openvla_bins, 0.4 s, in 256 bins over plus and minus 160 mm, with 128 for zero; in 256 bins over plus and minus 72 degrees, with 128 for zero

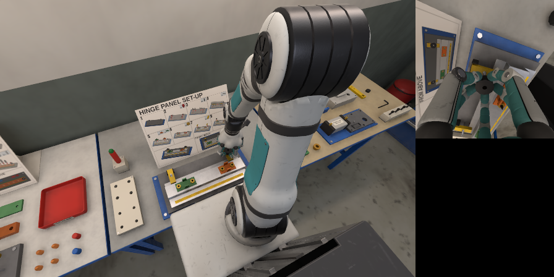R 94 52 833, 0 57 82, -22 80 -56, 31, tips 0 -22 146, 20 -6 146, 14 19 147, -14 20 146, -23 -7 146. Base. Head -23 55. Camera 818, 0 -57 -82

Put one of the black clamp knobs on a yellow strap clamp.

130 132 140 128 128 128 25 128 128 128 128 128 128 128 128 128 128 128 128 128 128 128 128 128 128 128 128
